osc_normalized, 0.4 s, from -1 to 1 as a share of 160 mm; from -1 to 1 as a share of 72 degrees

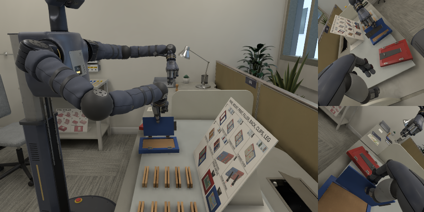R 475 37 156, 3 17 -98, -14 98 17, 0, tips 15 40 124, 24 53 125, 7 52 125, -10 43 56, -22 42 51. L 503 445 266, 0 0 -100, -16 99 0, 32, tips 15 -23 124, 24 -70 125, 7 -71 126, -10 -40 66, -21 -39 59. Base. Camera 600 -990 541, -11 95 -29, 99 11 -1

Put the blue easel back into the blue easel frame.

[-0.004, -0.013, -0.065, 0.021, -0.013, 0.042, 1.00, 0.000, 0.000, 0.000, 0.000, 0.000, 0.000, 0.000, 0.000, 0.000, 0.000, 0.000, 0.000, 0.000, 0.000, 0.000, 0.000, 0.000, 0.000, 0.000, 0.000, 0.000, 0.33, 0.000, 0.000, 0.000, 0.000, 0.000, 0.000, 0.000, 0.000, 0.000, 0.000, 0.000, 0.000, 0.000, 0.000, 0.000, 0.000, 0.000, 0.000]
